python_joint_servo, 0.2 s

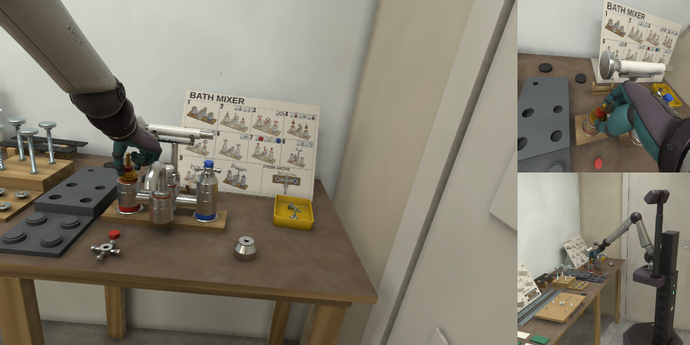R joints -20 23 -6 108 -11 6 46, 587 158 126, 12 33 -94, 97 -25 3, 16, tips 15 25 124, 15 69 126, 7 43 74, -10 40 66, -22 39 59. Torso joints 604. Base. Camera 35 -284 407, 90 23 -36, 29 -95 12
arm.servo_j([-0.348, 0.407, -0.110, 1.882, -0.186, 0.101, 0.809])
arm.gripper.move(0.016)
arm.move_thumb(0.015, 0.025, 0.124)
arm.move_index(0.015, 0.069, 0.126)
arm.move_middle(0.007, 0.043, 0.074)
arm.move_ring(-0.010, 0.040, 0.066)
arm.move_little(-0.022, 0.039, 0.059)
torso.move(0.604)
base.move(0.000, 0.000, 0.000)

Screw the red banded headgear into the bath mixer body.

arm.servo_j([0.035, 0.424, 0.284, 1.862, -0.089, 0.112, 0.475])
arm.move_little(-0.021, 0.039, 0.059)
